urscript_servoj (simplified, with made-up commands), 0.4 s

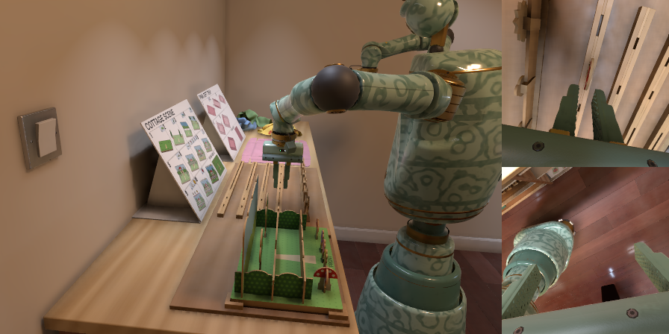R joints 31 121 -19 138 -91 89 -173, 283 -384 231, -1 0 -100, 0 -100 0, 110. L joints 110 56 -118 116 112 -85 10, 430 267 79, 0 1 -100, 96 29 0, 17. Torso joints 316. Base. Camera 143 1210 461, 35 -88 -32, -92 -39 3
right: servoj([0.5435, 2.1072, -0.3294, 2.4044, -1.5943, 1.5571, -3.0201])
right: rq_move(0)
left: servoj([1.9133, 0.9716, -2.0540, 2.0284, 1.9615, -1.4770, 0.1821])
left: rq_move(215)
set_torso([0.316])
set_base([0.000, 0.000, 0.0000])

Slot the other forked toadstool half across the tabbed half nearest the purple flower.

left: servoj([1.9043, 0.9710, -2.0521, 2.0245, 1.9494, -1.4670, 0.1814])
set_base([0.000, 0.000, -0.0001])
